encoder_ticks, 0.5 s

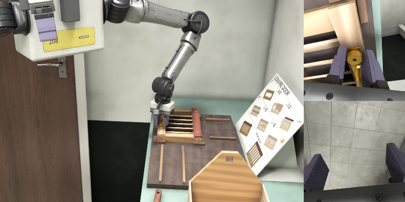R joints 117 50 -91 102 -73 98 -15, 502 -251 631, 13 6 -99, 93 -36 10, 94. L joints 58 73 -127 124 30 -49 -164, 199 366 85, 0 0 -100, -90 -43 0, 27. Torso joints 525. Base. Camera 1348 -591 840, -72 56 -40, 61 79 2
3379,2612,1016,3206,1222,3165,1880,94,2705,2874,607,3462,2391,1495,179,27,525,0,0,2048

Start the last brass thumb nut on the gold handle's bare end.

3379,2612,1016,3205,1222,3165,1880,94,2736,2908,613,3505,2422,1467,156,27,525,0,0,2048
